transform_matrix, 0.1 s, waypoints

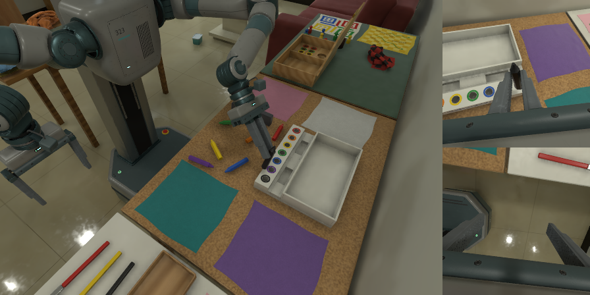R 330 -504 140, 0 0 -100, 0 -100 0, 128. L 746 -101 138, 67 -22 -71, -15 -98 16, 18. Base. Camera 891 -577 711, -36 55 -76, 83 55 0
right matrix: 1.000 0.001 -0.002 0.330 0.001 -1.000 0.002 -0.504 -0.002 -0.002 -1.000 0.140; gripper: 0.128
left matrix: 0.730 -0.146 0.668 0.746 0.004 -0.976 -0.218 -0.101 0.683 0.162 -0.712 0.138; gripper: 0.018
base: 0.000 0.000 0.000

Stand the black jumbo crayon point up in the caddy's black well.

right matrix: 1.000 0.001 -0.001 0.330 0.001 -1.000 0.001 -0.504 -0.001 -0.001 -1.000 0.140
left matrix: 0.645 -0.284 0.710 0.751 -0.153 -0.957 -0.245 -0.114 0.749 0.049 -0.661 0.132; gripper: 0.011
